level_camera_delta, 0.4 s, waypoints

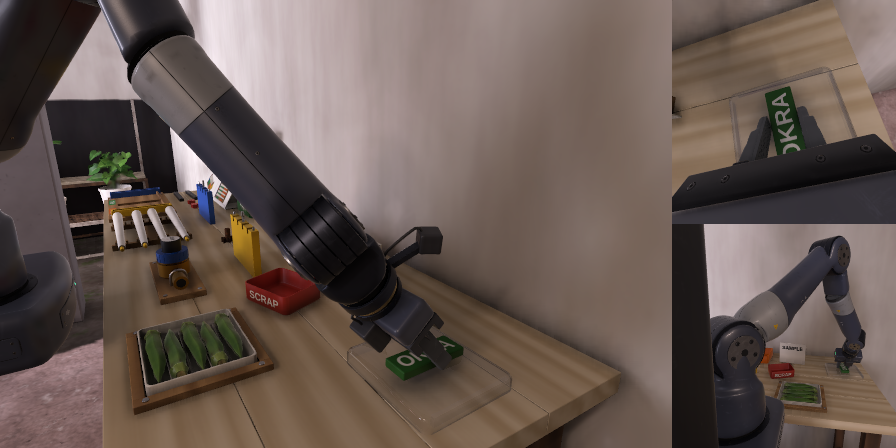R 109 293 450, 56 76 33, 51 -1 -86, 37. Base. Camera 329, -1 27 96, 100 2 0

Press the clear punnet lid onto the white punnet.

R496482500500500500494
